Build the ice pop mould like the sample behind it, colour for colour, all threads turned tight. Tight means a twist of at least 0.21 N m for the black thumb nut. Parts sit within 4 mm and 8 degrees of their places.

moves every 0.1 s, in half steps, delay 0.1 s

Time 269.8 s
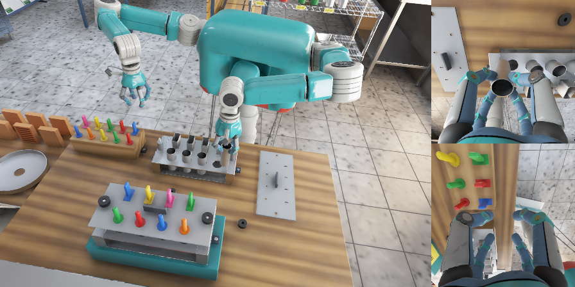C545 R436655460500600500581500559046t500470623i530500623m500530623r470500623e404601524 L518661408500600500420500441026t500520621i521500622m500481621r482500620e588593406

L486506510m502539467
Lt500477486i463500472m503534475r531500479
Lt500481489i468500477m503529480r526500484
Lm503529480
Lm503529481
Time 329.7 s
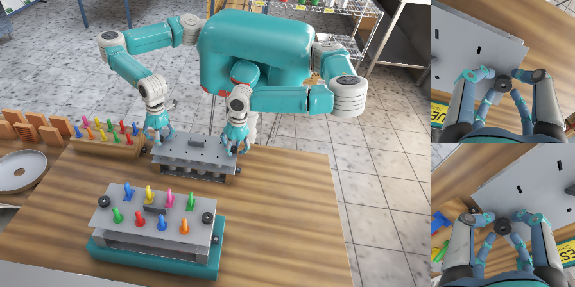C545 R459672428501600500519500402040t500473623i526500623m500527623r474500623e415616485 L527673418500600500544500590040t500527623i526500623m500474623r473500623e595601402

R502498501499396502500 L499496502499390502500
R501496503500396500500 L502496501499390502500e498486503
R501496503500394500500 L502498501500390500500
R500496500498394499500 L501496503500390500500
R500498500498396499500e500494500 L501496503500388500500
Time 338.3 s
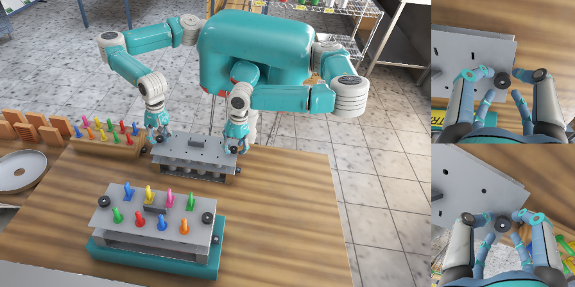C545 R459669428500600500410500544038t500474623i527500623m500526624r473500623e415617485 L528669417500600500572500569043t500528623i528500623m500472623r471500623e596601402

R428472514500470500500i495500500m500496500r505500500 L582458479500472500500
R401486514500466500500t500504499i495500499m500494498r505500499 L604466472500468500500e610470505
R387492517500464500500t500510495i486500494m500485493r514500494 L616470468500468500500
R382496521500464500500t500501500i499500500m500499500r501500500 L619474468500468500500
R380498520500464500500t500497501e478490553 L620476466501466498500
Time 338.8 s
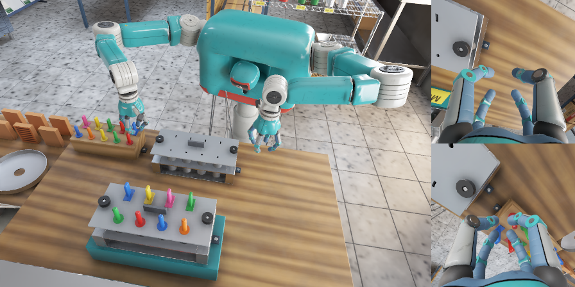C545 R435664431500600500401500517017t500484621i516500620m500514620r484500620e409613497 L553660410499600499551501586043t500528623i528500623m500472623r471500623e620593403

R381498518500462500500m500507503r495500503e486488546 L619478465501466498500
R381498518499462502500 L619478465500468500500
R387500517499464502500 L615482467500468500500
R397502516500464500500 L605488470500468500500
R418508514500462500500 L585500476501466498500
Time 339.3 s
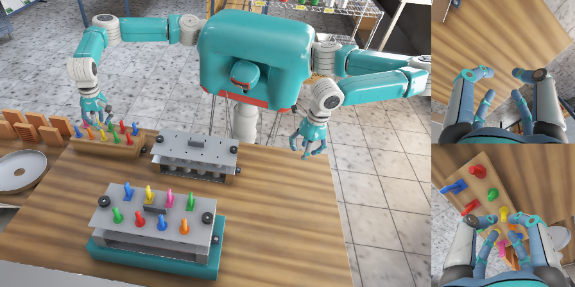C545 R403664436501600500401501483028t500479623i520500623m500520623r479500623e405611508 L585655401500600500522500598043t500528623i528500623m500472623r471500623e652591416

R443514509499466502500 L563508482501470498500
R469510506499478502500 L536506490500482500500
R492502502
L500498500498498499500
hold
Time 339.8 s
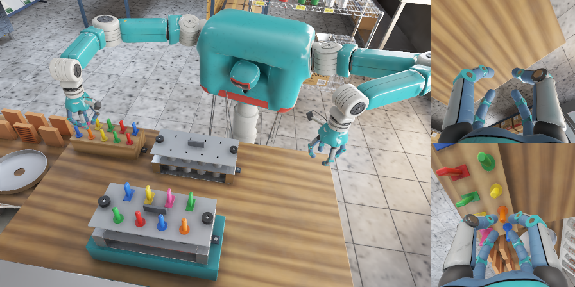C545 R393667438501600500407500464028t500479623i520500623m500521623r479500623e405612509 L596656397500600500505500600043t500528623i528500623m500472623r471500623e662592424

hold
R502508504
R502520504t500501500
R501530503t500506498i492500497m500492497r509500497
R501534503502500501500t500503500i497500500m500497500r503500500
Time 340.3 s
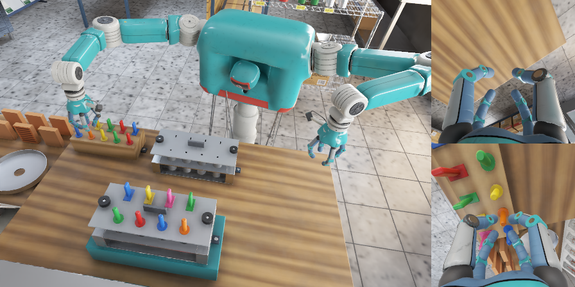C545 R393670438500600500407500464027t500480623i520500623m500520623r480500623e405613510 L596656397500600500504500600043t500528623i528500623m500472623r471500623e662592424

R501526503t500509501i491500501m500491501r507500501
R501516503t500509496i488500494m500487494r513500494
Rt500501500i499500500m500499500r502500500
Rt500503499i496500498m500496498r504500498
Rt500515492i480500488m500480488r520500488
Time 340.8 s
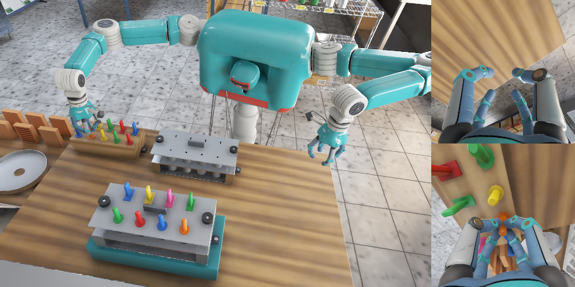C545 R393675439500600501407500464011t500487622i512500621m500512621r488500622e405616509 L596656397500600500504500600043t500528623i528500623m500472623r471500623e662592424

R502498501t500527481i465500471m500465470r535500470
Rt500529475i462500462m500462461r538500461
Rt500528476i464500465m500464465r536500464
Ri465500467m500466468r535500466
Rt500527478i466500468r534500467
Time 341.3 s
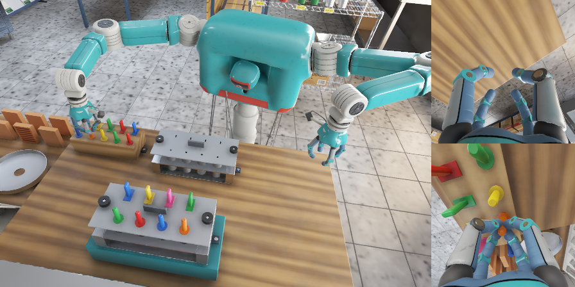C545 R393676439500600501407500464005t500490621i509500620m500508620r491500620e405616509 L596656397500600500504500600043t500528623i528500623m500472623r471500623e662592424

R499492502m500467469
R499464502
R502432501
R506402499e502456501 Le502500501
R510386500499498502500
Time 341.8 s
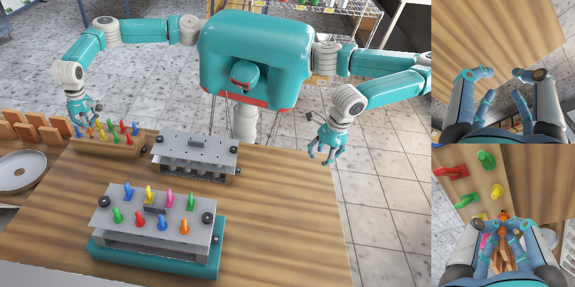C545 R393666439500600500407500464005t500490621i509500620m500508620r491500621e405613510 L596656397500600500504500600043t500528623i528500623m500472623r471500623e662592424

R527388496500496500500
R550404491500494500500
R581432481500494500500
R608458477502494501500
R622478474500492500500
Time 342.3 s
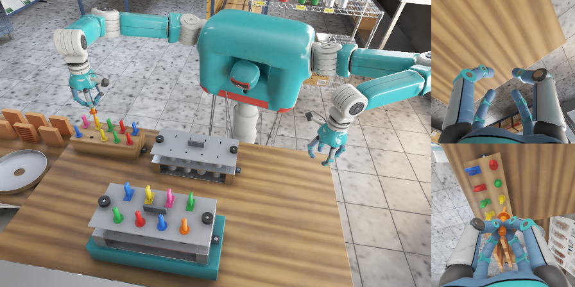C545 R407642435499600500408500460005t500490621i509500620m500508620r491500621e406603507 L596656397500600500504500600043t500528623i528500623m500472623r471500623e662592424

R626488472500492500500e518494452
R626494472501494498500i466499469m500467470r534499468e524494444
R627496473501494498500e528496442
R627498473500494500500
R626498472500494500500
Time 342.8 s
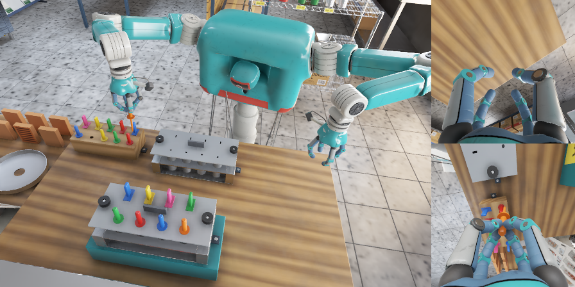C545 R441640427499600501411500454005t500490621i509500620m500508620r491500621e412602493 L596656397500600500504500600043t500528623i528500623m500472623r471500623e662592424

R626500472498494499500
R627502473498492499500
R627504473500492500500
R627506473500494500500i467499469m500468470r534499468
R627510473498494499500i467499470r534499469
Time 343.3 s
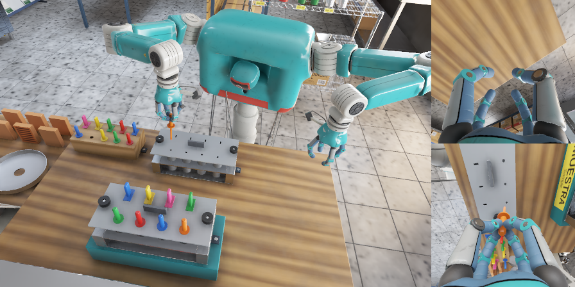C545 R476641419499600501415499448005t500490621i509500620m500508620r491500621e427602473 L596656397500600500504500600043t500528623i528500623m500472623r471500623e662592424

R626512472498494499500i467499470m500468471r533499469e588496439
R620512473500494500500i466499469r534499468
R611514476500492500500t500527477i466499469r534499468
R579526484498492499500i466499469r534499468
R547534491498494499500i466499469r534499468
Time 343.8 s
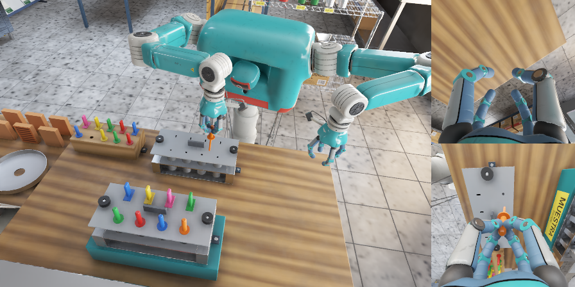C545 R508646411499600500418499443005t500490621i509500620m500508620r491500621e451602457 L596656397500600500504500600043t500528623i528500623m500472623r471500623e662592424

R521524497i466499469m500467470r534499468
Ri466499468r534499468
Rt500528477i466498468r534498468
Ri466498469r534498468
Ri466498469r534498468
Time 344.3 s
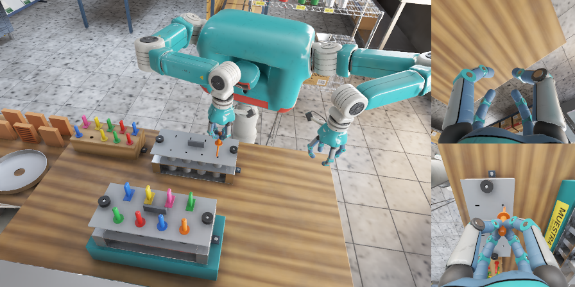C545 R512650410499600500419499441005t500490621i509500620m500508620r491500621e456605454 L596656397500600500504500600043t500528623i528500623m500472623r471500623e662592424

Ri466498468r534498468
R500498500502500497500t500527477i466498468r534498468
R500500500507500493500i466498469r534498468
R499500502508500491500i466498469r534498468
R499500502505500496500i466498469r534498468
R499502502i466498468r534498467
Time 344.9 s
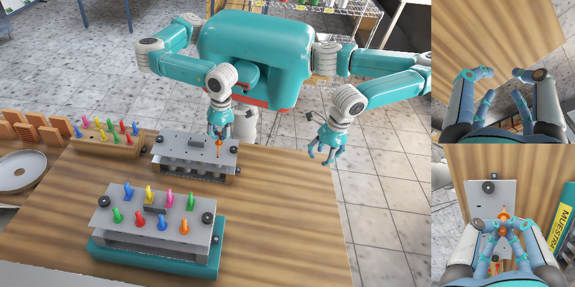C545 R512651410504600504419505441005t500490621i509500620m500508620r491500621e455606454 L596656397500600500504500600043t500528623i528500623m500472623r471500623e662592424

R502506501i466498468r534498467
R502508501t500528476i466498468r534498467
R501508503i466498468r534498467
R501506503i466498468r534498467
Ri466498468r534498467
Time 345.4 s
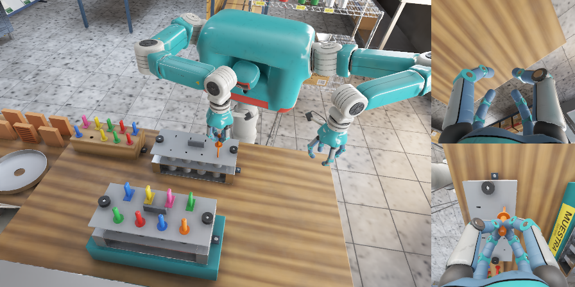C545 R512653410504600505419506442005t500490621i509500620m500508620r491500621e455608454 L596656397500600500504500600043t500528623i528500623m500472623r471500623e662592424

Ri466498468r534498467
Ri466498468r534498467
Ri466498468r534498467
R502508501i466498468r534498467
R502530501i466498468r534498467
R501550503i466498468r534498467
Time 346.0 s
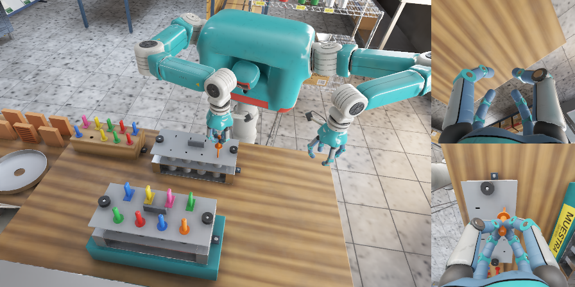C545 R512655410504600505419506442005t500490621i509500620m500508620r491500621e455609454 L596656397500600500504500600043t500528623i528500623m500472623r471500623e662592424

R501558503i466498469r534498468
R501548503t500516490i480498487m500481488r520498487
R501528503t500500499i499500500m500499500r501500500
R502510501t500498500i501500500m500501500r499500500
R502502501t500498500i502500500m500502500r498500500
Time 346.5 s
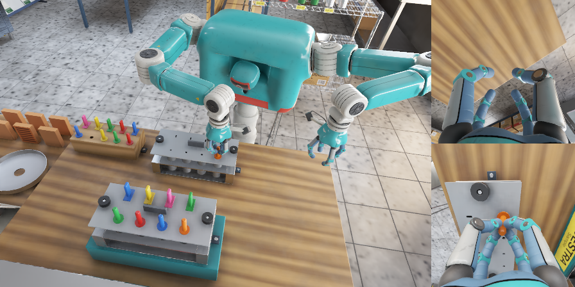C545 R512667410504600505419506442008t500488622i511500621m500509621r489500622e455616454 L596656397500600500504500600043t500528623i528500623m500472623r471500623e662592424

Rt500498499i503500499m500503499r498500499
hold
Rt500499500
Rt500499501i501500501m500502501r498500501
Rt500498502i503500502m500504502r496500502
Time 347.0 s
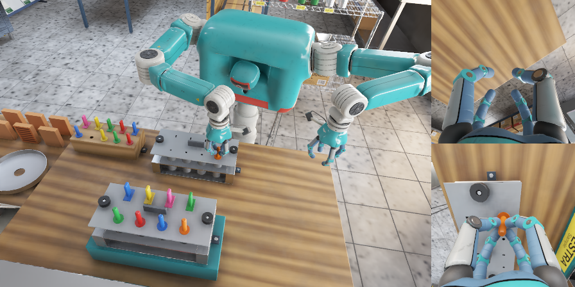C545 R512668410504600505419506442014t500485621i514500620m500512620r487500621e455616454 L596656397500600500504500600043t500528623i528500623m500472623r471500623e662592424

Rt500497501i504500502m500505502r496500502
R499480502500496500500t500493501i508500502m500508502r492500502
R499450502500492500500m500507501r493500501
R485438507500478500500
R459446518498454499500e464472514
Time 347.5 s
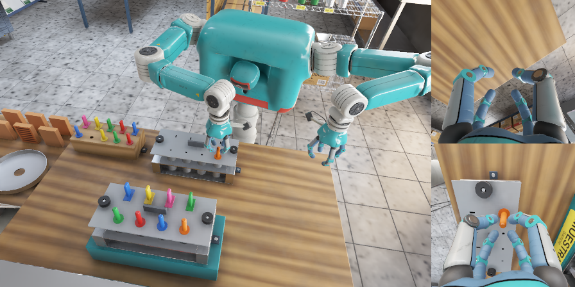C545 R511661410504600505422506438029t500479623i521500623m500520623r479500623e455614454 L596656397500600500504500600043t500528623i528500623m500472623r471500623e662592424

R426466530499436497500e435482528 Le499494502
R398488539499432497500m500501500e411496545
R385502545499432497500
R381508547500430500500
R381508547500430500500
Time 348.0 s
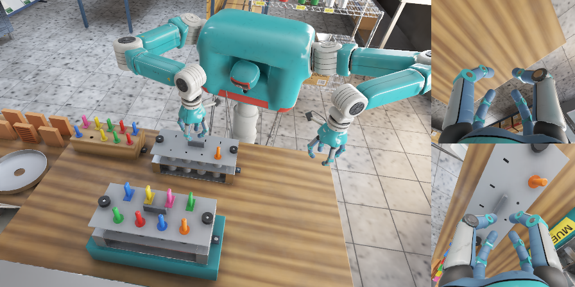C545 R487657420502600506470506405031t500478623i522500623m500522623r478500623e436611464 L596656397500600500504500600043t500528623i528500623m500472623r471500623e662591424

R381508547499432497500
R380510548499432497500
R380510548498430499500
R381510547498430499500
R382508545498432499500
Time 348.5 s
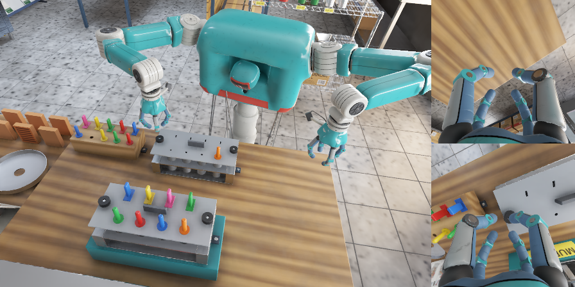C545 R454660433500600505534505406031t500478623i522500623m500523623r478500623e415613486 L596656397500600500504500600043t500528623i528500623m500472623r471500623e662591424

R381508547498432499500e458486593
R381510547497430498500
R383510546497430498500
R389510545497430498500
R402514540496430499500
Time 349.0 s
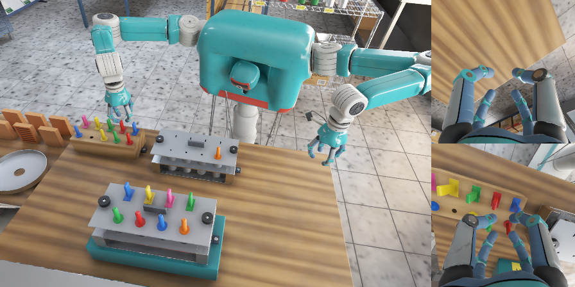C545 R422663445500600503583502445031t500478623i522500623m500523623r478500623e404611512 L596656397500600500504500600043t500528623i528500623m500472623r471500623e662591424

R424516530496430499500
R450512519497446501500
R479504510498474499500
R496498502500492500500
hold
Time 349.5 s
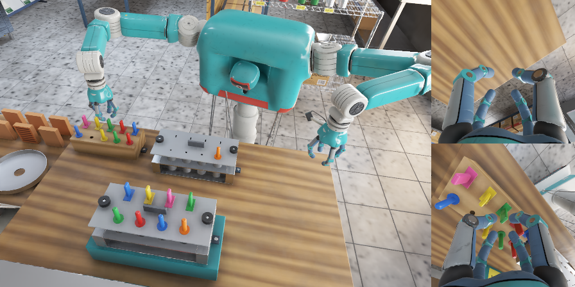C545 R407666451501600500599499486031t500478623i522500623m500523623r478500623e403610523 L596656397500600500504500600043t500528623i528500623m500472623r471500623e662591424

hold
R502498501
R502500501
R502510501500502500500
R503522502t500501500i499500500r501500500
R503530502500502500500t500504498i493500497m500494498r507500497
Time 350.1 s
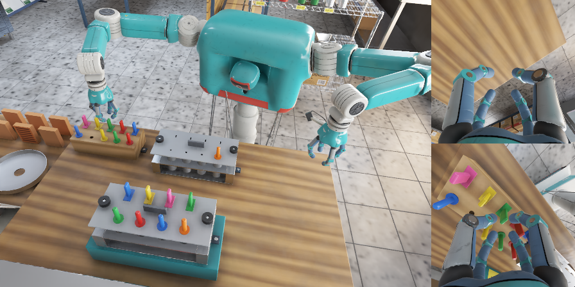C545 R407668451500600501599500486031t500478623i522500623m500523623r478500623e403611523 L596656397500600500504500600043t500528623i528500623m500472623r471500623e662591424

R502534501t500503500i496500500m500497500r504500500
R501528503t500504500i495500500m500496500r504500500
R501516503497502501500t500503501m500497501r503500501
R502506501t500504500i496500500m500496500r504500500
R500500500500500500500t500505500i495500500m500496500r505500500
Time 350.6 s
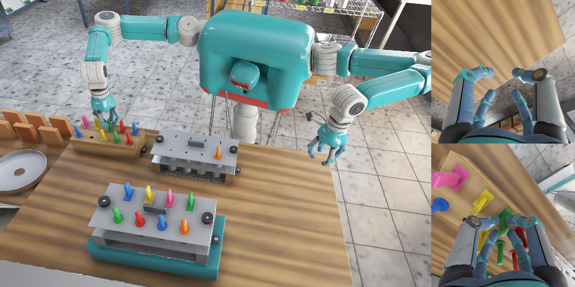C545 R407676451500600500599500484022t500483623i517500623m500518623r483500623e402614523 L596656397500600500504500600043t500528623i528500623m500472623r471500623e662591424

Rt500505500i495500500m500495500r505500500
Rt500505500i499500500r503500500
Rt500505500i500500499m500496500r500500499
Rm500495500r499500499
Rt500509495i483500492m500486493r516500492
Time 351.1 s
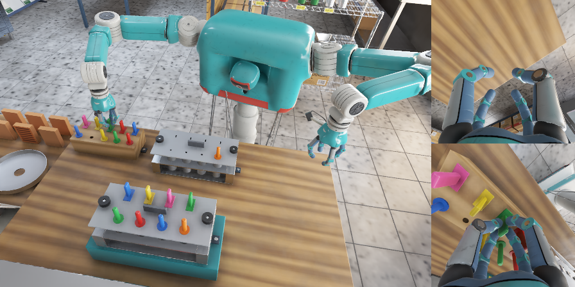C545 R407676451500600500599500485009t500490623i515500623m500512623r485500623e402614523 L596656397500600500504500600043t500528623i528500623m500472623r471500623e662591424

Rt500518487i469500479m500473480r531500479
R502492501t500523480i463500469m500468470r538500469
R502468501t500521483i465500471m500470473r536500471
R502438501i465500471m500471474
R502410501t500522482i463500467m500469471r537500467e502464504
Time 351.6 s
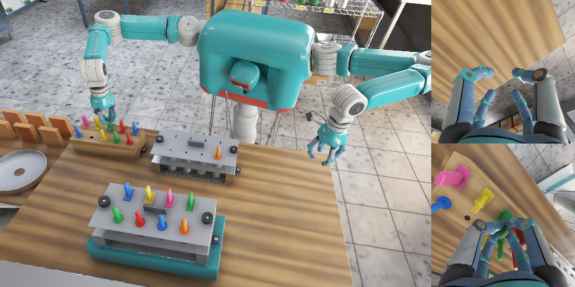C545 R407671451500600500599500485002t500493621i512500622m500508621r488500622e402613523 L596656397500600500504500600043t500528623i528500623m500472623r471500623e662591424

R504394501t500523481i462500466m500468470r538500466e504454501
R519388496i462500465m500468469r538500465e505464493
R541396494e505474482
R564420488e506480470
R585448483e508488457
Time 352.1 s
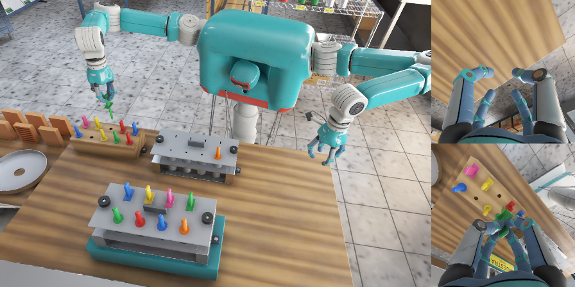C545 R414645450500600500599500484001t500493621i512500622m500508621r488500622e403604521 L596656397500600500504500600043t500528623i528500623m500472623r471500623e662591424

R604474479e509498448
R614492479e513500439
R618500477e517506429
R621500476e524508419
R621502476e530508417
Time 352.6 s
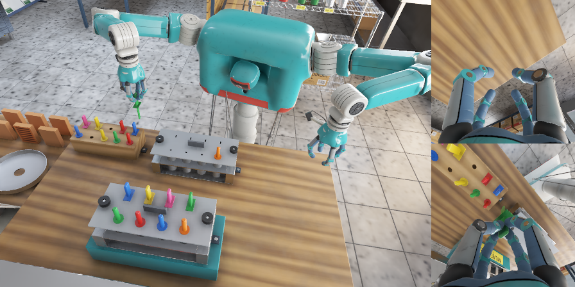C545 R443640443500600500599500484001t500493621i512500622m500508621r488500622e407602506 L596656397500600500504500600043t500528623i528500623m500472623r471500623e662591424

R618504477e539504415
R618506477e547502414
R620502478
R620504478
R620504478
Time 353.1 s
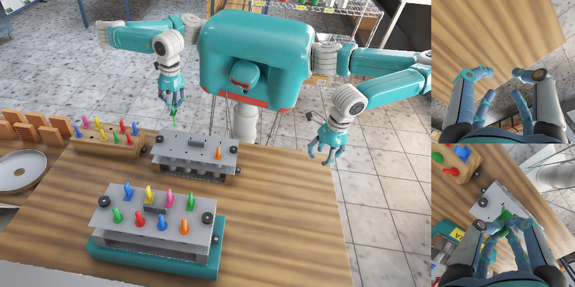C545 R475642436500600500599500484001t500493621i512500622m500508621r488500622e418603482 L596656397500600500504500600043t500528623i528500623m500472623r471500623e662591424

R618504477
R618504477
R612508478
R600512481
R574524488
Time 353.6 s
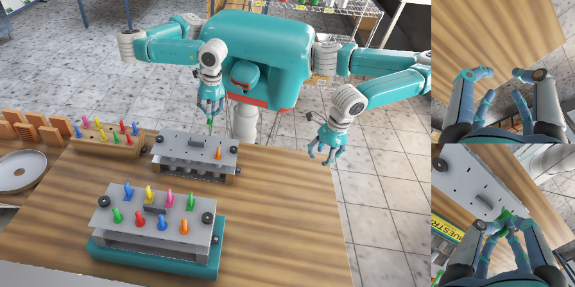C545 R507644429500600500599500484001t500493621i512500622m500508621r488500622e441603462 L596656397500600500504500600043t500528623i528500623m500472623r471500623e662591424

R543532493i462500464m500468470r538500464
R518522498
R504506501
hold
Ri461500464
R499498502r539500464
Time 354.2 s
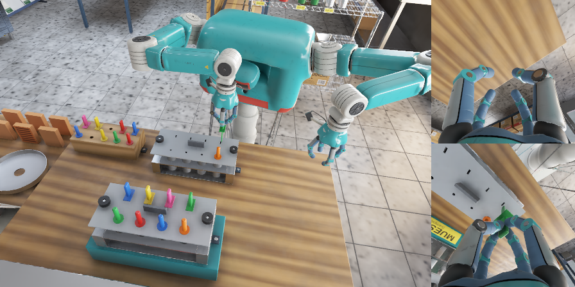C545 R515650428500600500599500484001t500493621i512500622m500508621r488500622e450606457 L596656397500600500504500600043t500528623i528500623m500472623r471500623e662591424

R498504503501500503500
R497508505
R498510506
R499508504
R501508503
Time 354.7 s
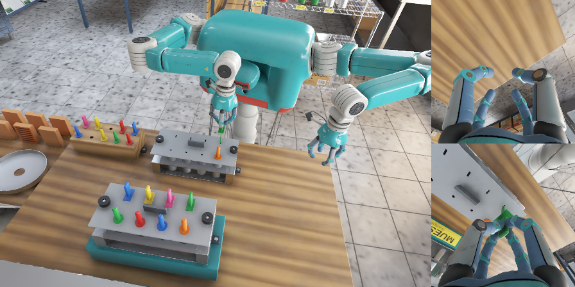C545 R515652428499600500599501484001t500493621i512500622m500508621r488500622e450607457 L596656397500600500504500600043t500528623i528500623m500472623r471500623e662591424

R502508501
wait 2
Rt500522482m499469471
hold
R499500502
R499520502e497508501
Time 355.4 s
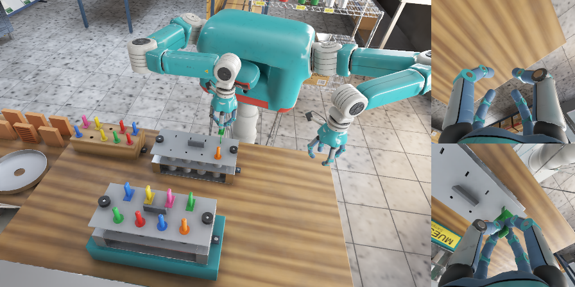C545 R515654428499600500599501484001t500493621i512500622m500508621r488500622e450608457 L596656397500600500504500600043t500528623i528500623m500472623r471500623e662591424

R500542500e494518501
R502554501
R502554501t500517488i468500475m499475480r532500475
R501538503t500506496i487500493m500490494r513500493
R501520503t500499500i501500500m500501500r499500500
